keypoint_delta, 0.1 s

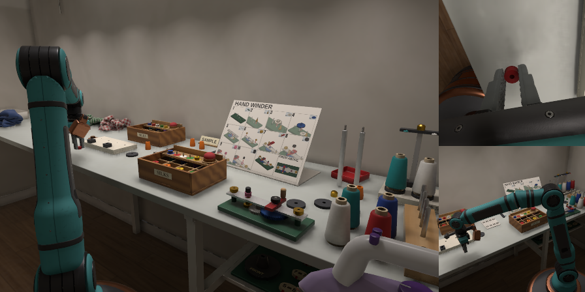R -666 365 1342, 0 100 0, 60 0 80, 19. Base. Camera 1220, 0 26 96, 100 1 0

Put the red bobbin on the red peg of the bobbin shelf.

R548453480511500515489500485 B500500500
